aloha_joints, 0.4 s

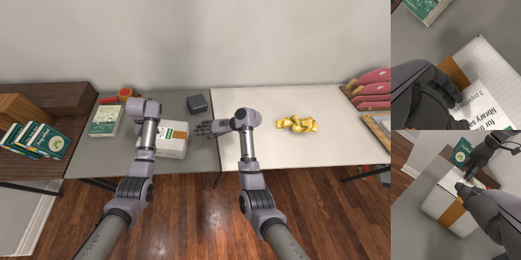R joints 38 -4 73 43 -98 -69, 594 -96 144, 2 17 -99, 12 98 17, 29, tips 55 104 74, 30 143 97, 5 153 102, -20 145 97, -44 122 85. L joints 46 -6 58 -9 -103 83, 629 218 143, -7 -52 -85, -13 -84 53, 26, tips 15 -26 124, 22 -67 125, 5 -67 125, -11 -40 66, -27 -38 59. Torso joints 478. Base. Head 0 58. Camera 229 0 807, 53 0 -85, 0 -100 0
[0.797, -0.097, 1.016, -0.162, -1.800, 1.454, 0.27, 0.015, -0.026, 0.124, 0.022, -0.067, 0.125, 0.005, -0.067, 0.125, -0.011, -0.040, 0.066, -0.027, -0.038, 0.059, 0.661, -0.072, 1.276, 0.755, -1.717, -1.201, 0.30, 0.055, 0.104, 0.074, 0.030, 0.143, 0.097, 0.005, 0.153, 0.102, -0.020, 0.145, 0.097, -0.044, 0.122, 0.085, 0.478, 0.000, 0.000, 0.000, 0.000, 1.012]

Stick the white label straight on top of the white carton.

[0.866, -0.104, 0.994, -0.163, -1.849, 1.455, 0.40, 0.015, -0.020, 0.124, 0.024, -0.077, 0.126, 0.005, -0.076, 0.126, -0.011, -0.040, 0.066, -0.027, -0.038, 0.058, 0.664, -0.071, 1.274, 0.755, -1.716, -1.202, 0.30, 0.055, 0.104, 0.074, 0.031, 0.144, 0.096, 0.005, 0.153, 0.102, -0.020, 0.144, 0.098, -0.044, 0.122, 0.085, 0.478, 0.000, 0.000, 0.000, 0.003, 1.013]
